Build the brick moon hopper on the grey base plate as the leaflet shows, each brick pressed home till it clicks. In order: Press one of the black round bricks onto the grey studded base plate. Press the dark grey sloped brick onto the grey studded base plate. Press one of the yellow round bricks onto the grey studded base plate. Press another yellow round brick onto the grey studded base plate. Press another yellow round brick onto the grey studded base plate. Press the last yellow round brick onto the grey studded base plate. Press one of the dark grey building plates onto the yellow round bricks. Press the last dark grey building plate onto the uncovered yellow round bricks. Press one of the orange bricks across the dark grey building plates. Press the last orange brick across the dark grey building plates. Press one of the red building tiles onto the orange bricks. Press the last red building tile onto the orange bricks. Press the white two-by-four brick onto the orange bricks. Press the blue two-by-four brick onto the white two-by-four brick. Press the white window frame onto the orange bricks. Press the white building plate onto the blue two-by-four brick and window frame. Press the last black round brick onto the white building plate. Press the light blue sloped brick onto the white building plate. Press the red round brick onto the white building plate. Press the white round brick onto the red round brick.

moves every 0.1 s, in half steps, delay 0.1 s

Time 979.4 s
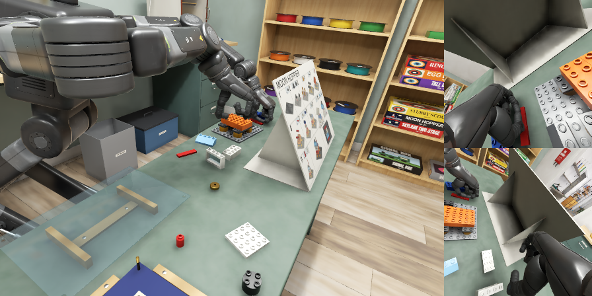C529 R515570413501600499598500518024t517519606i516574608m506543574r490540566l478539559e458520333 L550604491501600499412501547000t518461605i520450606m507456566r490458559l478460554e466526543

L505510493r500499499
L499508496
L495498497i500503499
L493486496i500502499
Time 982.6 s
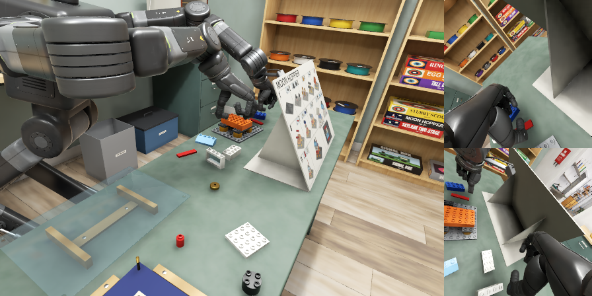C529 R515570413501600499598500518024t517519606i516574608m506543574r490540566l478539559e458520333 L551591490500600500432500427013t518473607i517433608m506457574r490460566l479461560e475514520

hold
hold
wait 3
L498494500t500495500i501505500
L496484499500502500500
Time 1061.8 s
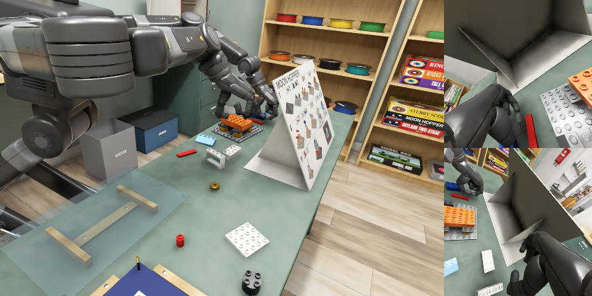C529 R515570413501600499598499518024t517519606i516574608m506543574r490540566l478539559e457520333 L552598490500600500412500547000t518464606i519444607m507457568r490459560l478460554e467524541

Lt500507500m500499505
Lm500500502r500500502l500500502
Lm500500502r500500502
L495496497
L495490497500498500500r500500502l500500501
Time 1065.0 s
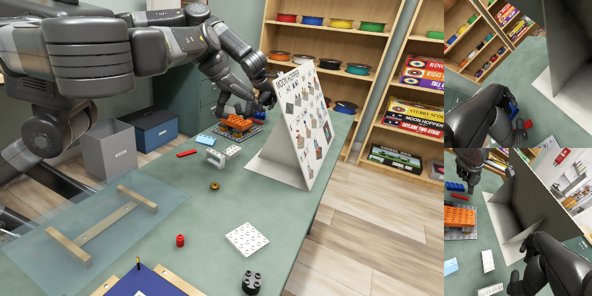C529 R515570413501600499598500518024t517519606i516574608m506543574r490540566l478539559e458520333 L551591490500600500432500427014t517473606i517433608m506457574r490459566l479461560e475515520

L494466499500508500500i500505500e494486509
L492452500500520500500i500505500e487478524
L489456502500538500500t500499500i500505500e482476537
L487468504500552500500t500498500i501505500e477488553
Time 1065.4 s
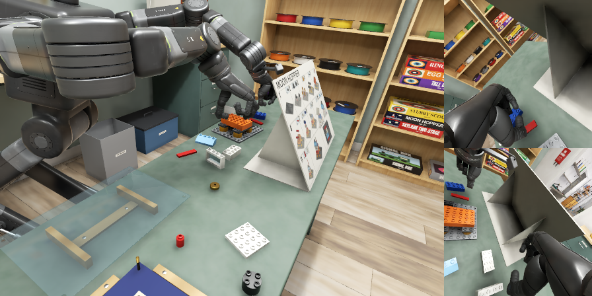C529 R515570413501600499598499518024t517519606i516574608m506543574r490540566l478539559e458520333 L550584490500600500425500434005t517468606i518439608m506457574r490459566l479461560e474511522

L485486505500560500500t500497500i501505500e473504564
L485494505500566500500t500497500i501505500e471510566
L483502505500568500500t500497500i500505500e472516562
L483502505500568500500t500497500i500505500e473516554
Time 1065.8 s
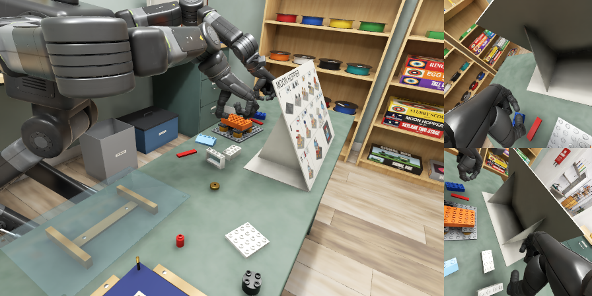C529 R515570413501600499598499518024t517519606i516574608m506543574r490540566l478539559e458520333 L548581492500600500404500471000t517465607i519445608m506457574r490459566l479461560e468508534

L483500503498568500500t500497500e474520550
L485498505498568500500t500497500
L483502505500566500500t500496500
L485502505500560498500t500496500
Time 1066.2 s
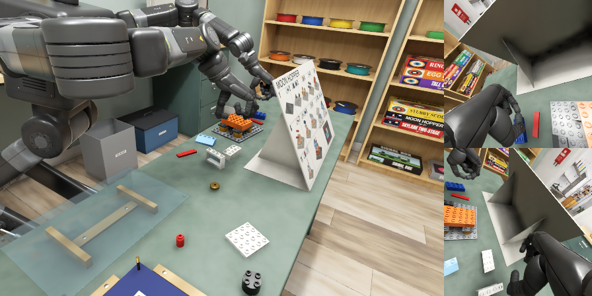C529 R515570413501600499598500518024t517519606i516574608m506543574r490540566l478539559e458520333 L545581493500600500402500517000t518462607i519449608m506457574r490459566l479461560e462510545

L487514502500548498500t500498499
L489528502500532500500t501498498i501503498m500500499r500500499l500500499
L492548498500518502500m500500497r500500497l500500498e509534498
L495558497500508500500t500498499l500500497
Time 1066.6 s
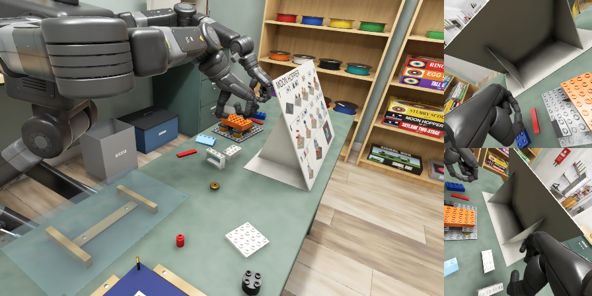C529 R515570413501600499598499518024t517519606i516574608m506543574r490540566l478539559e458520333 L543584494500600500411500546000t518460606i519449608m506457573r490459566l479461559e459516550

L495550497t500498499m500500497r500500497
L495534497m500500497r499500497l500499498
Lr499499498l500499498
L495506497
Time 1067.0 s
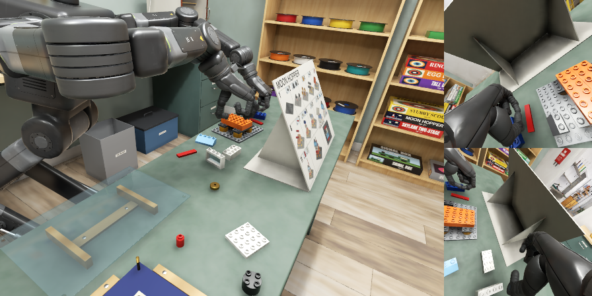C529 R515570413501600499598500518024t517519606i516574608m506543574r490540566l478539559e458520333 L543593494500600500412500547000t518460606i520449608m506456569r490459562l479460556e460519549

hold
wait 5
L496512497
L498526498
L496538497i500502499
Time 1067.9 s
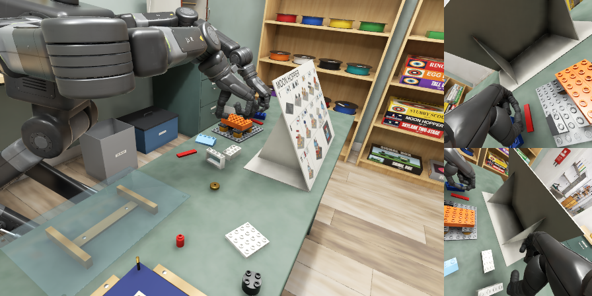C529 R515570413501600499598499518024t517519606i516574608m506543574r490540566l478539559e458520333 L543594494500600500412500547000t518460606i520449608m506457569r490459561l478460555e461520549

L496542497
L495538497
L495530497
L495522497t500499499
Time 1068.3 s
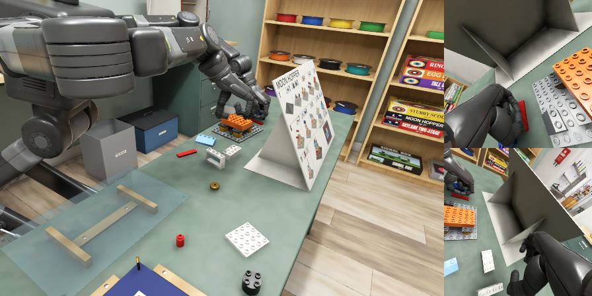C529 R515570413501600499598500518024t517519606i516574608m506543574r490540566l478539559e458520333 L543602494500600500412500547000t518460606i519449608m506457569r490459561l478460555e462524548

L496518497
L499512496i500501499
L503510495t500497498i500501499
L516510493t500496498i500502499m500499498r500500498l501499499e519514475
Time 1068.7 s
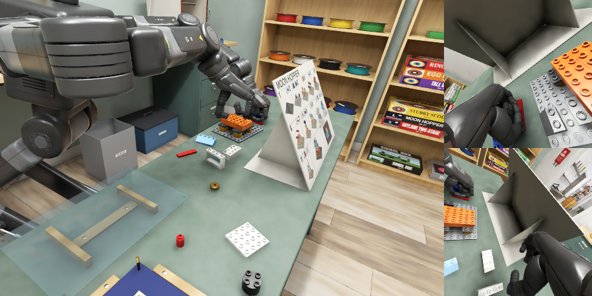C529 R515570413501600499598499518024t517519606i516574608m506543574r490540566l478539559e458520333 L544604494501600499412501547000t517461606i520450606m506457568r490459561l478460555e462526547

L529508489l501499498
L535508489m500500497r500499497
L533508488m500500498l500500498
L522506490l500500499
